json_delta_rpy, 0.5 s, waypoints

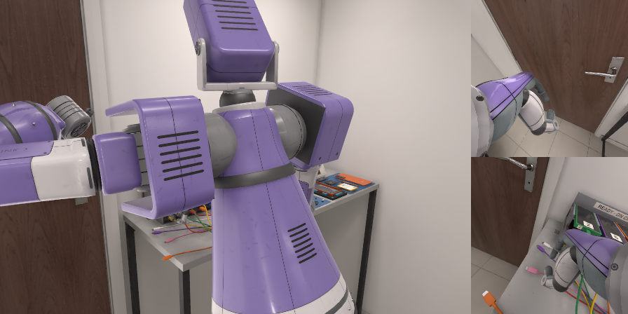R 454 -90 908, -1 24 -97, 100 -2 -2, 9, tips 17 30 107, 18 65 107, 7 44 74, -10 40 66. L 420 262 1132, 24 -25 -94, -71 -71 0, 12, tips 18 -28 106, 18 -66 108, 6 -44 74, -10 -40 66. Base. Camera -469 435 1428, 74 -62 -27, -64 -77 1

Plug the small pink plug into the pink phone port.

{"right": {"position": {"x": -1.2, "y": 11.0, "z": -45.9}, "rotation": {"roll": 0.1, "pitch": -0.1, "yaw": 5.5}, "grip": 0.10, "thumb": {"thumb_x": 0.1, "thumb_y": 0.0, "thumb_z": 0.0}, "index": {"index_x": -0.6, "index_y": 0.5, "index_z": 0.3}, "middle": {"middle_x": 0.0, "middle_y": 0.2, "middle_z": 0.0}, "ring": {"ring_x": 0.0, "ring_y": 0.3, "ring_z": -0.4}}, "left": {"position": {"x": 0.1, "y": 0.0, "z": 0.0}, "thumb": {"thumb_x": 0.1, "thumb_y": 0.4, "thumb_z": 0.6}, "index": {"index_x": 0.0, "index_y": -0.2, "index_z": -0.6}, "middle": {"middle_x": 0.0, "middle_y": -0.3, "middle_z": 0.1}, "ring": {"ring_x": 0.0, "ring_y": 0.0, "ring_z": 0.1}}, "base": {"forward": 0.2, "left": 0.0, "turn_left": 0.0}}
